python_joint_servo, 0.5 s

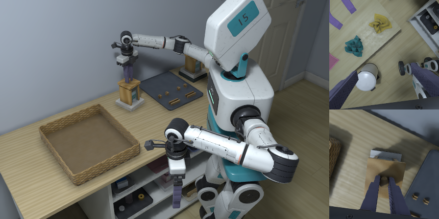R joints 78 61 -65 67 -101 101 -136, 509 -505 171, 0 0 -100, -65 -76 0, 20. L joints -3 112 17 115 116 -93 29, 345 397 292, 0 0 -100, 0 -100 0, 128. Torso joints 382. Base. Camera 452 1139 1196, -7 -79 -60, -100 8 2
right.servo_j([1.355, 1.066, -1.133, 1.166, -1.765, 1.760, -2.370])
right.gripper.move(0.020)
left.servo_j([-0.046, 1.951, 0.300, 2.001, 2.019, -1.625, 0.509])
left.gripper.move(0.128)
torso.move(0.382)
base.move(0.000, 0.000, 0.000)

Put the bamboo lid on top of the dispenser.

right.servo_j([1.475, 1.099, -1.091, 1.267, -1.736, 1.936, -2.303])
right.gripper.move(0.070)
